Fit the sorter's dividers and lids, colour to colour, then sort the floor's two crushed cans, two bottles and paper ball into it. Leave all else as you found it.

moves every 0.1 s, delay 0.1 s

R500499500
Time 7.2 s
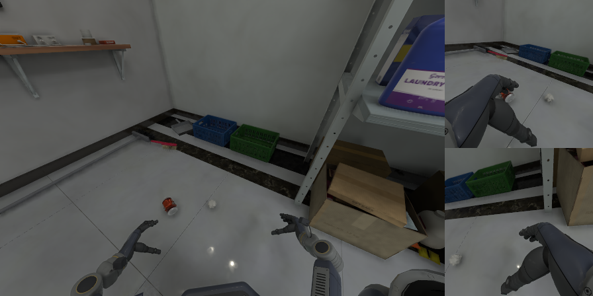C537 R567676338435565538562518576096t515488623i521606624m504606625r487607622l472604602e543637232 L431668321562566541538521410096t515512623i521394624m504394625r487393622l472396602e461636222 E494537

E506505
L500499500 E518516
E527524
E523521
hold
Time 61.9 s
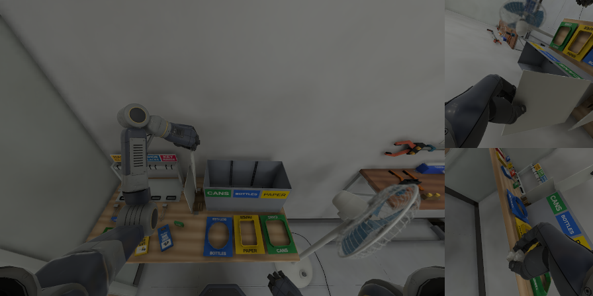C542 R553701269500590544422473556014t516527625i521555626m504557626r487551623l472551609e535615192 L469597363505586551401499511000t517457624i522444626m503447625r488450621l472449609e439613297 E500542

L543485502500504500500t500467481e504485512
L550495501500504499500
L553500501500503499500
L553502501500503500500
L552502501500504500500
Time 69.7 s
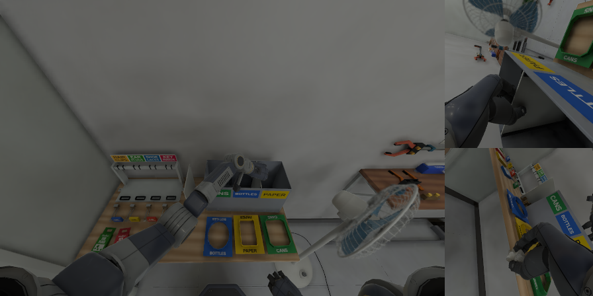C542 R553701269500590544422473556014t516527625i521555626m504557626r487551623l472551609e534615192 L547657369516585550404502527000t516460624i521443626m504446625r487449621l472448609e468613293 E500542

L500500499t499510500i500491500m500492500r500489500l501493500
Li499494500l500490500
Lt500505500i499498500
hold
Ll500498500
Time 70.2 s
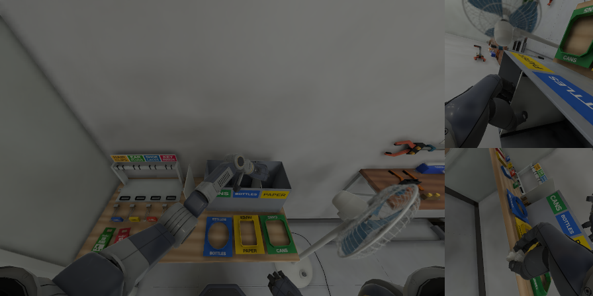C542 R553701269500590544422473556014t516527625i521555626m504557626r487551623l472551609e534615192 L547658369516585549404502527018t515470624i521435626m504437625r487437621l473436609e468613293 E500542

L499499499
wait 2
L499496499
L499486499500499500500
L498474499500498500500
L495462498500497500500
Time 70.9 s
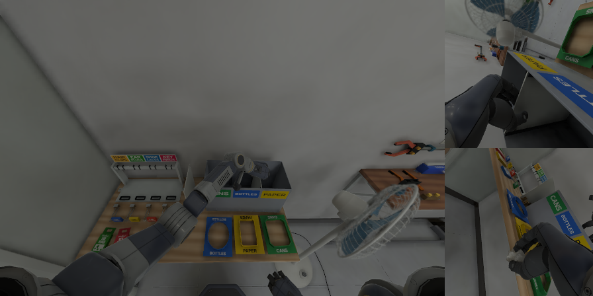C542 R553701269500590544422473556014t516527625i521555626m504557626r487551623l472551609e534615192 L547654369515586550404502526018t515469624i521437626m504437625r487437621l472434609e467613293 E500542

L488458498500496501500
L471471497500496501500
L454488496500496500500
L446498496499496500500
L445501496499496500500
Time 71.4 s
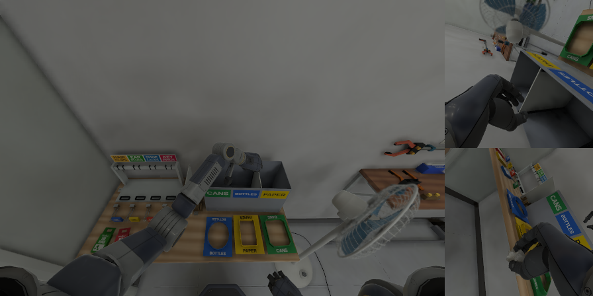C542 R553701269500590544422472556014t516527625i521555626m504557626r487551623l472551609e534615192 L532639368511586551402501519018t515469624i521437626m504437625r487437621l472434609e460616292 E500542

L445502496500496500500
L446502496500496501500
L446502496500496501500
L446502496500496501500
L446502496500496501500
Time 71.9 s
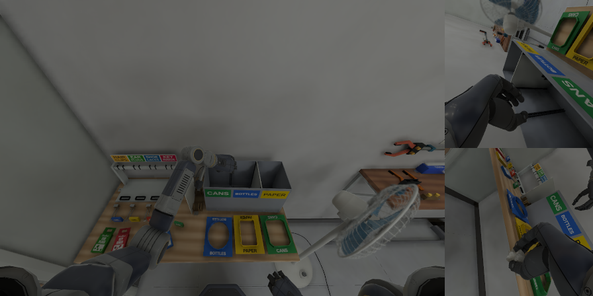C542 R553701269500590544422473556014t516527625i521555626m504557626r487551623l472551609e534615192 L502640366507586551401501512018t515469624i521437626m504437625r487437621l472434609e447625283 E500542

L446501496500496501500
L446501495499496500500
L447502495499496500500
L449502496500496501500
L453501496500497501500
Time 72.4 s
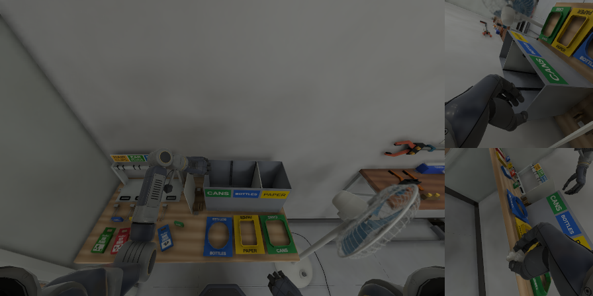C542 R553701269500590544422473556014t516527625i521555626m504557626r487551623l472551609e535615192 L470642364502586552400500503018t515469624i521437626m504437625r487437621l472434609e439629274 E500542

L460500497500497501500
L469501498
L483500498
hold
L501499499500499500500
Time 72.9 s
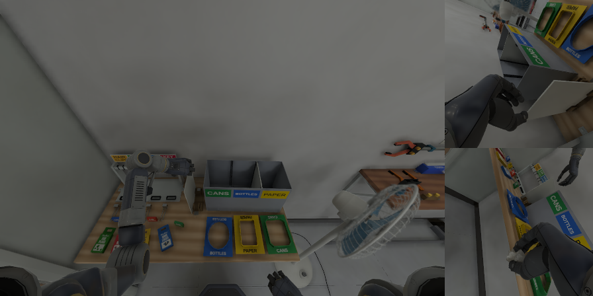C542 R553701269500590544422473556014t516527625i521555626m504557626r487551623l472551609e535615192 L456642363500586551400500500018t515469624i521437626m504437625r487437621l472434609e436629273 E500542

hold
hold
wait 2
L501499499
L502499499
hold
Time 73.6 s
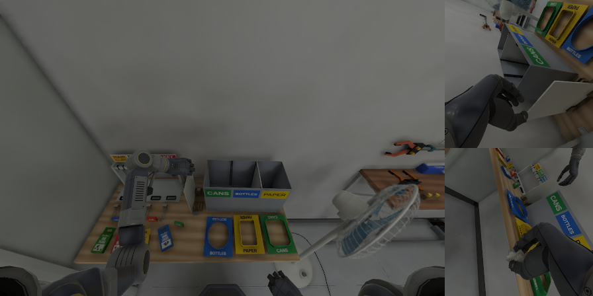C542 R553701269500590544422473556014t516527625i521555626m504557626r487551623l472551609e535615192 L456642363500586551400500500018t515469624i521437626m504437625r487437621l472434609e436629273 E500542

hold
L500500499
hold
L500501499
L500510499
L499521499
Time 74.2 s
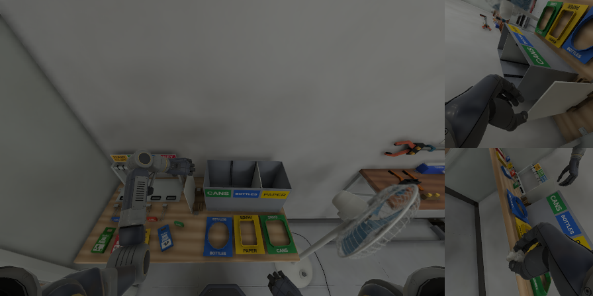C542 R553701269500590544422473556014t516527625i521555626m504557626r487551623l472551609e535615192 L456642363500586551400500500018t515469624i521437626m504437625r487437621l472434609e436629273 E500542

L499525499
L500524499
L500520499
L500515499
L500507499
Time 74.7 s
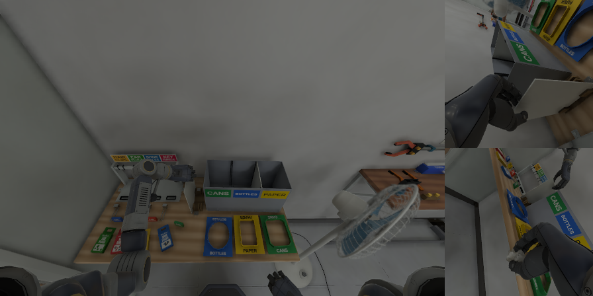C542 R553701269500590544422473556014t516527625i521555626m504557626r487551623l472551609e535615192 L456655364500586551400500500018t515469624i521437626m504437625r487437621l472434609e437631269 E500542

hold
L501499498
hold
L500500499500501500500t500497500i500504500m500503500r500503500l500503500
L500499499t500496500i500506500m500504500r500504500l500504500
Li500506500m500504500r500504500l500504500
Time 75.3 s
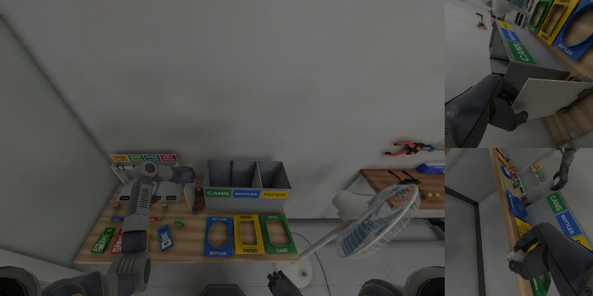C542 R553701269500590544422473556014t516527625i521555626m504557626r487551623l472551609e535615192 L456657364500586551400500500017t515469624i521437626m504438625r487437621l472435609e437631268 E500542

Lt499496500i500506499m500505500r500504500l500504500
Lt499497500i500506499m500505500r500504500l500504500
Lt500496500i500505500m500505500r500504500l500504500
Lt500496500i500504500m500505500r500505500l500504500
Lt500496500i500499500m500505500r500505500l500505500
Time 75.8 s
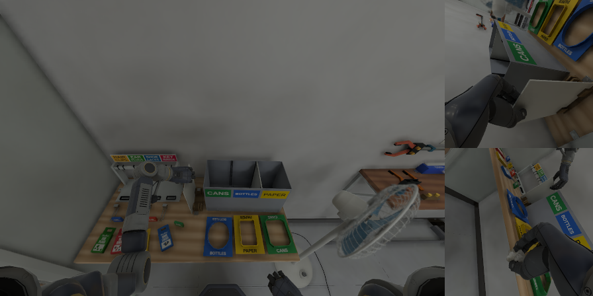C542 R553701269500590544422473556014t516527625i521555626m504557626r487551623l472551609e535615192 L456657363500586551400500500003t515463624i521446625m504445625r487444621l472442609e437631269 E500542

Lt501495498i500504498m500501499r500507500l500507500
Lt502481492i499511495m501504497
Lt504468484i499519492m501507495r501504498
Lt505465480i498520490m501509495r502507497
Lt505465481
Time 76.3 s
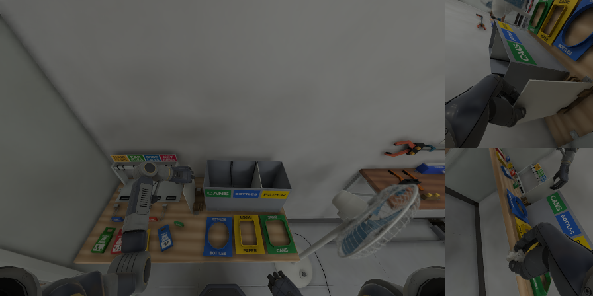C542 R553701269500590544422473556014t516527625i521555626m504557626r487551623l472551609e535615192 L456657363500586551400500501000t515461624i520448625m504448624r487449622l472449609e437631269 E500542

Li500520490r501506497l500501500
hold
hold
hold
hold
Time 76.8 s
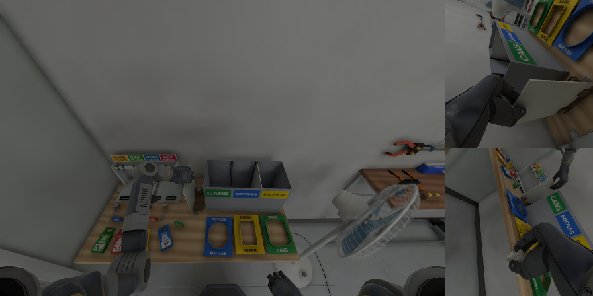C542 R553701269500590544422473556014t516527625i521555626m504557626r487551623l472551609e535615192 L456657363500586551400500501000t515460624i521448625m505448624r487449622l472450609e437631269 E500542

hold
L500499499
L500497499
L500489499
L500477499
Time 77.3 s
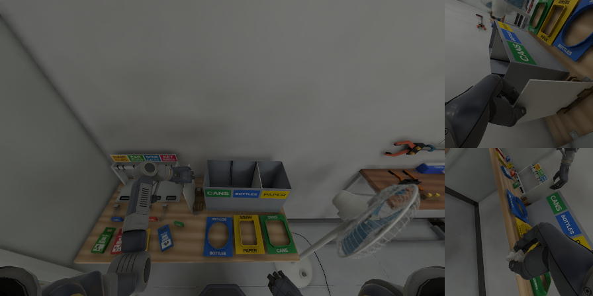C542 R553701269500590544422473556014t516527625i521555626m504557626r487551623l472551609e535615192 L456656363500586551400500501000t515460624i521448625m505448624r487449622l472450609e437631269 E500542

L501464498
L501455498
L501450498500502500500
L500448499500504500500
L500448499500504500500
